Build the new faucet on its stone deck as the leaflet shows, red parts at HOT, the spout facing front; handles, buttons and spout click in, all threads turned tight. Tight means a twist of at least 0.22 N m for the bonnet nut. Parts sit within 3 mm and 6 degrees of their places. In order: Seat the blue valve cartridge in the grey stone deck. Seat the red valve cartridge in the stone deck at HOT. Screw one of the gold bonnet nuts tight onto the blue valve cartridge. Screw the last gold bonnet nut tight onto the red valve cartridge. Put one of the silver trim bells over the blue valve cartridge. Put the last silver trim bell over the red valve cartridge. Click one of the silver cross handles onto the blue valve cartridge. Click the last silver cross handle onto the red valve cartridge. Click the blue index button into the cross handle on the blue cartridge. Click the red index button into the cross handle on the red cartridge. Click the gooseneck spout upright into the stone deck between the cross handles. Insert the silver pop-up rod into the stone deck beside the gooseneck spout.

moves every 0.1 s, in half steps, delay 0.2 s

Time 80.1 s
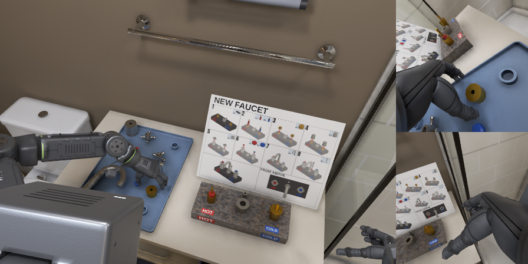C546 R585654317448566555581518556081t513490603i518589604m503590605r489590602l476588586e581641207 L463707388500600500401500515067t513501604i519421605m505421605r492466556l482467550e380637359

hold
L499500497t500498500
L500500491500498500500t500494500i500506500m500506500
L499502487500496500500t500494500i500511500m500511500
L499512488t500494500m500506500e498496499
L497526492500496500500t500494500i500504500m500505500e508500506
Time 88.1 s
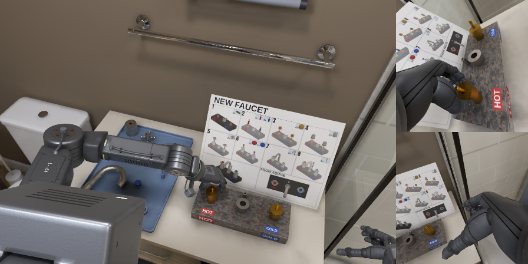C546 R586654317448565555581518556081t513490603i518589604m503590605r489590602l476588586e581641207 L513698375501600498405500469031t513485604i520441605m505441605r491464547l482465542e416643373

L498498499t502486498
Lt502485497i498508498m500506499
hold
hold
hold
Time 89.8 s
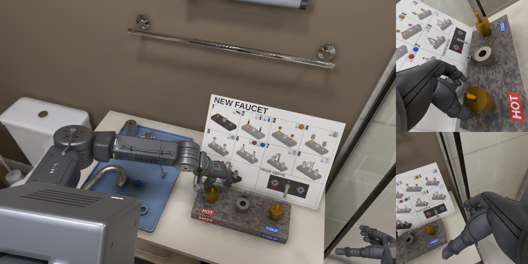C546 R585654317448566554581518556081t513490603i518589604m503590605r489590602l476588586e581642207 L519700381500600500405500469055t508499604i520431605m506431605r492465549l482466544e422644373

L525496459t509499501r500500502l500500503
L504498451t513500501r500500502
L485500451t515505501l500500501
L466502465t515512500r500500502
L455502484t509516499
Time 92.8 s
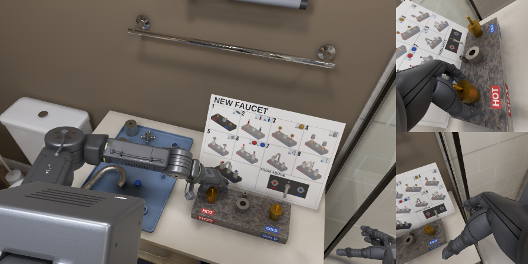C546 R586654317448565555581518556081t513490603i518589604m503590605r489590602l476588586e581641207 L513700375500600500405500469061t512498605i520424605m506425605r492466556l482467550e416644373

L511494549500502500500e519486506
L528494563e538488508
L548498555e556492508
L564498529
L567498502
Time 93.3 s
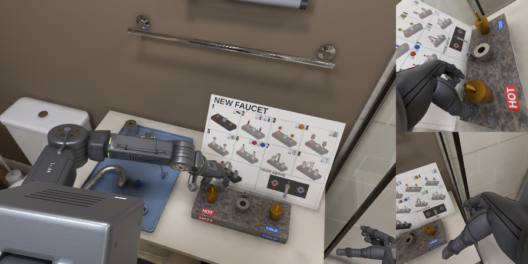C546 R585654317448565555581518556081t513490603i518589604m503590605r489590602l476588586e581641207 L516699382500600500405500470060t513497605i520424605m506425605r492466556l482467550e418643373

L548496476
L521496459
L500498452
L490500449
L479500455t503506500
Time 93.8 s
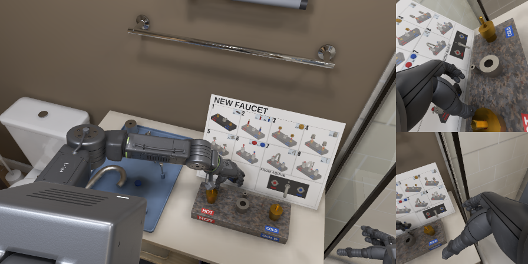C546 R586654317448565555581518556081t513490603i518589604m503590605r489590602l476588586e581641207 L526699381500600500405500470057t511494605i520424605m506425605r492466556l482467550e429643374

L466502463t505510499
L455502482t504515499
L452504500t500517498
L458502520t495517498
L472502533t492512498
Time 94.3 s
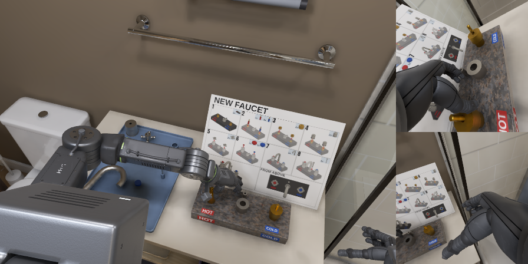C546 R586654316448565555581518556081t513490603i518589604m503590605r489590602l476588586e581641206 L522699373500600500405500470054t520491605i520424605m506425605r492466556l482467550e426644373

L489500539
L506500536t492499500e514490504
L523498528t494495501
L535498516t496492501
L539498496t499490501
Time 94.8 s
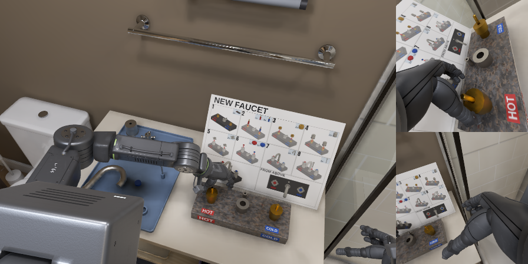C546 R585654317448565554581518556081t513490603i518589604m503590605r489590602l476588586e581641207 L518699380500600500405500469071t512508602i520424605m506425605r492466556l482467550e421643373

L537498477t504490501
L522498462t507492501
L504498451t511495501
L481500454t515500502
L465500466t516506502
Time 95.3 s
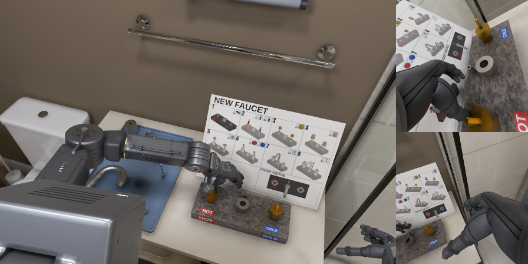C546 R586654317448566554581518556081t513490603i518589604m503590605r489590602l476588586e581641207 L525699379500600500405500470054t501491602i520424605m506425605r492466556l482467550e428643374

L455504488t512512501
L454504510t505514500
L464504526t498513500
L480502535t496511500
L496500538t494507500
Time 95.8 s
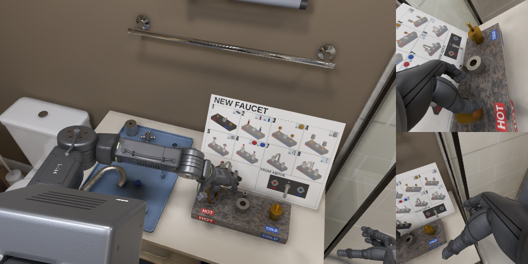C546 R585654316448565555581518556081t513490603i518589604m503590605r489590602l476588586e581641206 L519699374500600500405500470056t525494604i520424605m506425605r492466556l482467550e423644373

L510498540500498500500t491501500
L520498544500484500500t489495501e527494503
L523498546501470498500t487490501
L497498525501458498500t488485501
L467500491502452501500t494485500
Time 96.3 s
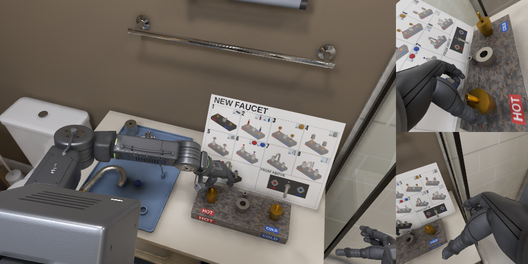C546 R585654317448566555581518556081t513490603i518589604m503590605r489590602l476588586e581642207 L519699382500600500406500465074t517511603i520424605m506425605r492466556l482467550e423643373

L448500450502450501500t496490500
L452500428500448500500t502498501
L471500438500432500500t506502501e520518496
L488500464500412500500t508503501e557496504
L501502483499398502500e600430517
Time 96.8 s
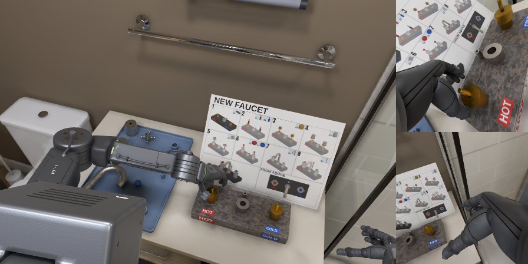C546 R585654317448565555581518556081t513490603i518589604m503590605r489590602l476588586e581641207 L513700377500600500423500436057t508494604i520424605m506425605r492466556l482467550e420645373

L502500495500398500500t501502500e626368518
L497496501502426501500e610370510
L492494507504458502500
hold
hold
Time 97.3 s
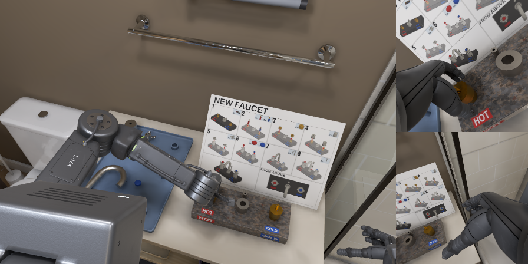C546 R586654317448565555581518556081t513490603i518589604m503590605r489590602l476588586e581641207 L513700374501600499475500403060t513497604i520424605m506425605r492466556l482467550e438632375

hold
L498500499500500500500
hold
hold
Lt500494500i500505500m500505500
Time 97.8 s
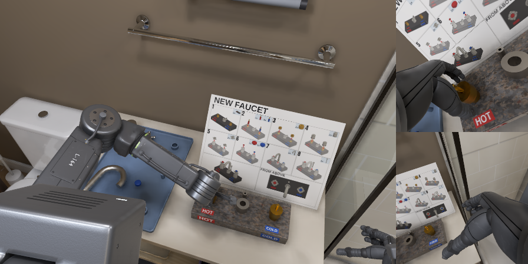C546 R586654317448565555581518556081t513490603i518589604m503590605r489590602l476588586e581642207 L513700375500600500479500402060t513497604i520424605m506425605r492466556l482467550e440628375

Le507488499
Lm500505500
Lt500495500i500505500m500505500
Lt500495500i500505500m500505500
Li500505500m500505500
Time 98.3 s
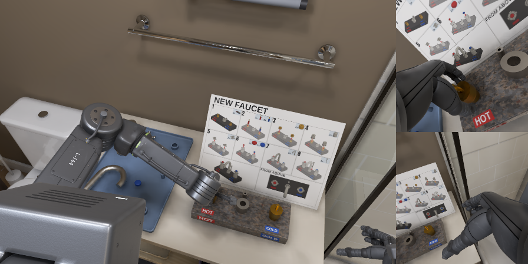C546 R586654317448565555581518556081t513490603i518589604m503590605r489590602l476588586e581641207 L513700374500600500478500402050t513492604i520429605m506430605r492466556l482467550e441626374

Lt500496500i500505500m500505500
Lt499496500i500505500m500505500
Lt499496500i500505500m500505500
Lt500496500i500505500m500505500
Lt500501500i500505500m500500499
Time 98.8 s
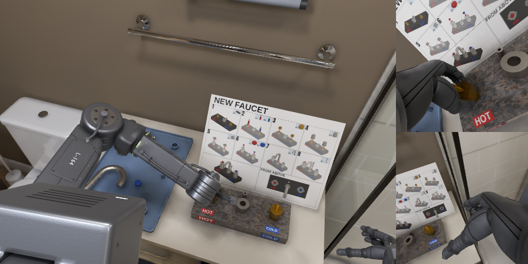C546 R586654317448565555581518556081t513490603i518589604m503590605r489590602l476588586e581641207 L513700374500600500479500402036t513485604i520437605m505437605r492466556l482467550e441626374

Lt501493499i500504499m500504499
Lt502477494i499510497m499511496r500500498l500500499
Lt503470490i498514496m499515495l500500498
Lr500500497
Lt503471491i498515496m500515495l501500498e504490500
Lt503472491r500500498l501500498
Lt503468488i498517495m500517494r500500498e510478498
